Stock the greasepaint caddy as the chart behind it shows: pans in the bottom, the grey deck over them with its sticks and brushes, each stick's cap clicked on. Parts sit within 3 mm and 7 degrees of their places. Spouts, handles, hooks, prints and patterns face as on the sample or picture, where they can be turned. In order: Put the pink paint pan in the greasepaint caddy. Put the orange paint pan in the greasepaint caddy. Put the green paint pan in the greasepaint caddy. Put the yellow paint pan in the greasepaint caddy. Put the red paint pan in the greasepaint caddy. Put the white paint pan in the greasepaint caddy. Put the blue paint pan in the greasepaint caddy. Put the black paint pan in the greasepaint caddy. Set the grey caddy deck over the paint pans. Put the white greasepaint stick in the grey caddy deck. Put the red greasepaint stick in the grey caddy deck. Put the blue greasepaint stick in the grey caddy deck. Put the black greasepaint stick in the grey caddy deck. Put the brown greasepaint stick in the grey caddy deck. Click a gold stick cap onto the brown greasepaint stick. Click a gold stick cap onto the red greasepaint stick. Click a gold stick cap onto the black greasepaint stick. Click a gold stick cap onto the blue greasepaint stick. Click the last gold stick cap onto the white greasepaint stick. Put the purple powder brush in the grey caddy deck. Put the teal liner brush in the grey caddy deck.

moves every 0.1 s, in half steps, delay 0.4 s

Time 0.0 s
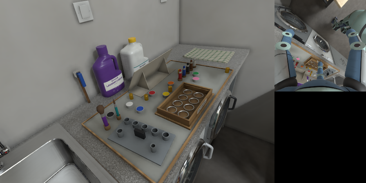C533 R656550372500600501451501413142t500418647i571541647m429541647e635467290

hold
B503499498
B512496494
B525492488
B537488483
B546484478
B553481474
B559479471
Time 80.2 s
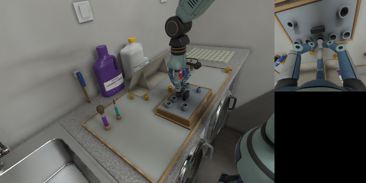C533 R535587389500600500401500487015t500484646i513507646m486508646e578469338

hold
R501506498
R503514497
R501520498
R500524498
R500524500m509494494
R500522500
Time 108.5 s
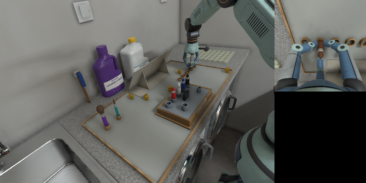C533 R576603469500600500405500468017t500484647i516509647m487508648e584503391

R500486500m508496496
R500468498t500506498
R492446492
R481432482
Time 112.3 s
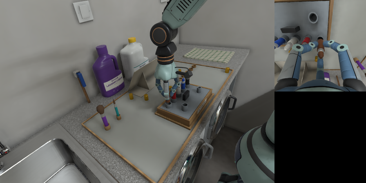C533 R520588372501600500404500471015t500485646i515508646m488507646e574469335

R500522500
R500512500
hold
hold
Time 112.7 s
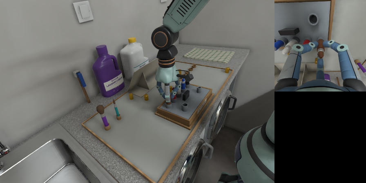C533 R520592372500600500404500471015t500485646i515508646m488507646e572470336

R500500500502500500500t500506497i491495495m507496496
R500502500503500497500t500502499i497498499m503499499
R500500500505500497500t500499500i501501500m499501500
R500496500505500497500t500497500i503501500m498502500
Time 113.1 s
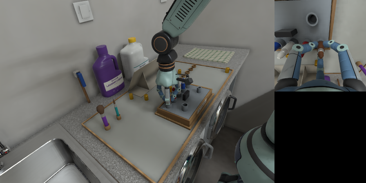C533 R520594372500600500404500471015t500485646i515508646m488507646e571470337

R500484500503500497500t500495500i504502500m496502500
R500468500503500497500t500487500i511506500m488507500
R498448500505502497500t500489500i508505500m489506500
R492436500505502497500t500493500i505503500
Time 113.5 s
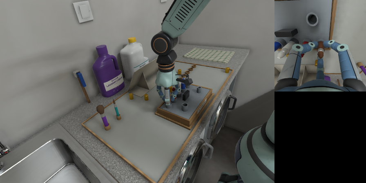C533 R520594372502600503404503471018t500484646i516509647m487508647e571470336

R466444504503506497500i501501500m497501500
R441462513503510495500m499500500
R415482521505514497500
R400496529506518499500
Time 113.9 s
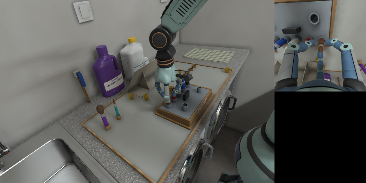C533 R520585372505600506404506472040t500472646i525514647m477514646e576468333

R399506540506522499500
R404510553508526498500
R414516567508526500500
R427522578509526502500
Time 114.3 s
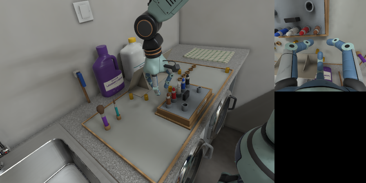C533 R506578375508599509402509480042t500471646i525514647m475514646e565472336

R441532585509524502500
R451544586508522500500
R461558576506520500500
R472568561506516500500
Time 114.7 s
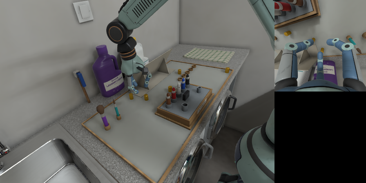C533 R486581388511599512401511499042t500471646i525514647m475514646e548485345

R486562536506510500500
R496550516504506501500
R499528504
R500512502500500502500
